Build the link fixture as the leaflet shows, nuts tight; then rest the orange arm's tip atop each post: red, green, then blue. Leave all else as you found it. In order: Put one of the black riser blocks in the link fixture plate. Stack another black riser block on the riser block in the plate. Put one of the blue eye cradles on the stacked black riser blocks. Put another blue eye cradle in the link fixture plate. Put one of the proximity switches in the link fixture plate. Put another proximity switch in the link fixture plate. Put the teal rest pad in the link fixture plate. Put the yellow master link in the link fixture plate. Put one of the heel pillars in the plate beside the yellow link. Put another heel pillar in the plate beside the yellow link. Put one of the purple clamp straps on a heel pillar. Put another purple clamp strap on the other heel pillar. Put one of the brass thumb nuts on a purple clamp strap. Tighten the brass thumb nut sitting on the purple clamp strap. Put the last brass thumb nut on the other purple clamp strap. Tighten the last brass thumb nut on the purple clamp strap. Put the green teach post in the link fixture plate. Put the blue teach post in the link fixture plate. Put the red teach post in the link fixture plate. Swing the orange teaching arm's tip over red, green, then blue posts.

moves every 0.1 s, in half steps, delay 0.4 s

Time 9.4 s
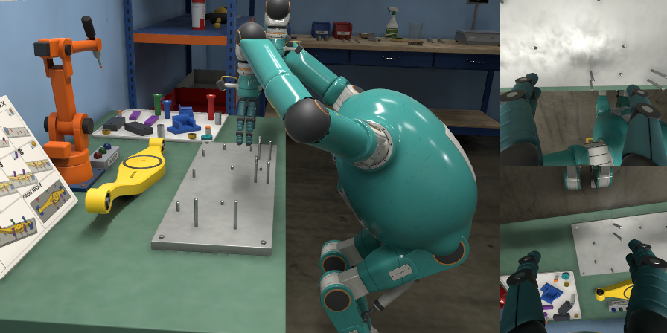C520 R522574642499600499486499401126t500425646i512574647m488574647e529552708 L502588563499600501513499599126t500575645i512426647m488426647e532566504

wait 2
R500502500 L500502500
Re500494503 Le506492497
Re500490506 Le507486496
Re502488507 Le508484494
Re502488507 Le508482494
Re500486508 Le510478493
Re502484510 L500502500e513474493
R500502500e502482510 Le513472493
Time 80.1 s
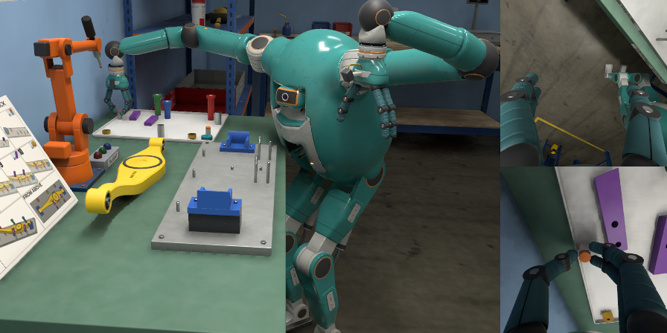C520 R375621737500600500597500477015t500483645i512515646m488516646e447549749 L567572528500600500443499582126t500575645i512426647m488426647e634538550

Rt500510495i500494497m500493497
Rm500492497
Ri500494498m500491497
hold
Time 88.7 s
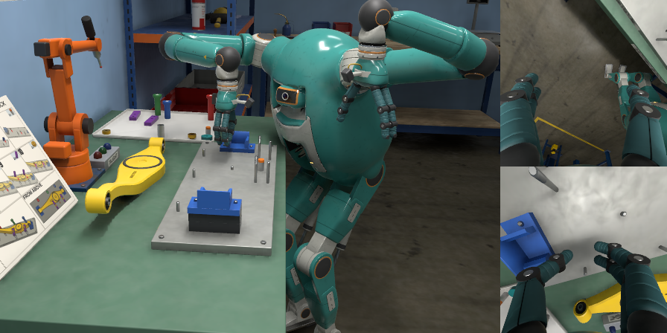C520 R486609614499600496467496406031t500475645i512524646m488523646e439550674 L567572528500600500444500583126t500575645i512426647m488426647e635538550

B501520479
B502523476
B502525473
B503528470
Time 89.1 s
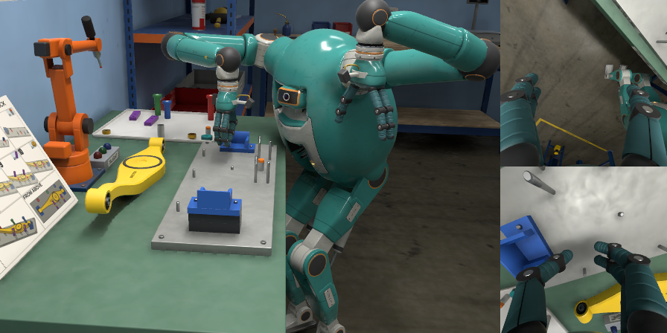C520 R487609612499600496464496407031t500475645i512524646m488523646e442550674 L565572524500600500446500584126t500575645i512426647m488426647e633538544

B503530468
B503532466
B503534465
B503535463
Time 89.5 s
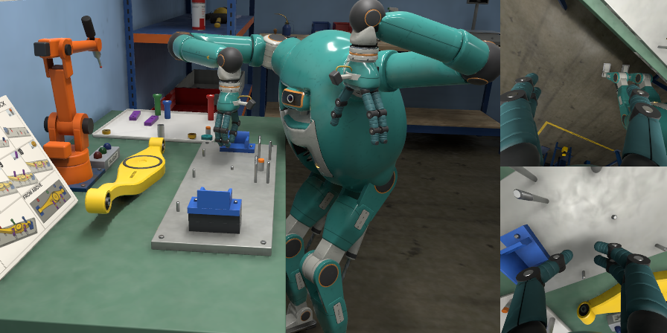C520 R488609609499600496457496410031t500475645i512524646m488523646e447550674 L559572516500600500452500588126t500575645i512426647m488426647e629538530

B503536462
B503538460
B504538459
B504538459
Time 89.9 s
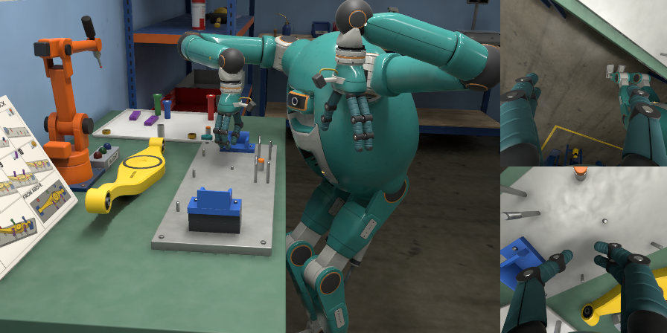C520 R489609605498600496448496415031t500475645i512524646m488523646e455550674 L550572504500600500462500592126t500575645i512426647m488426647e621538512

B504538460
B504538461
B503537461
B503535462
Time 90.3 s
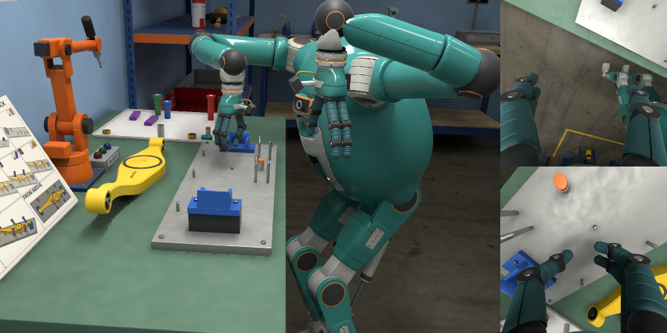C520 R490609600498600497438496422031t500475645i512524646m488523646e465550672 L538572492500600500473500596126t500575645i512426647m488426647e609538491

B503534464
B503533466
B503531467
B503529469
